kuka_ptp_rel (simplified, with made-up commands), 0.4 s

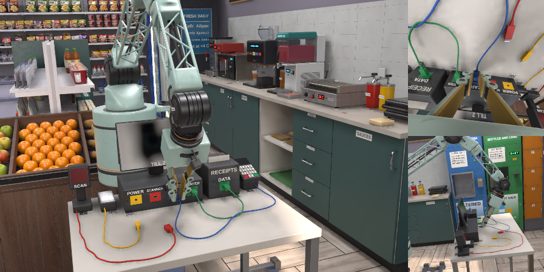R joints -3 57 88 1 65 2, 738 42 64, -50 0 -87, 0 -100 0, 17. Torso joints 251. Base. Camera 1911 -269 543, -92 31 -24, 33 94 -3

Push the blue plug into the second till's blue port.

PTP_REL {A1 -0.03, A2 -0.40, A3 1.23, A4 0.03, A5 -0.82, A6 0.00}
GRIP(0.0)
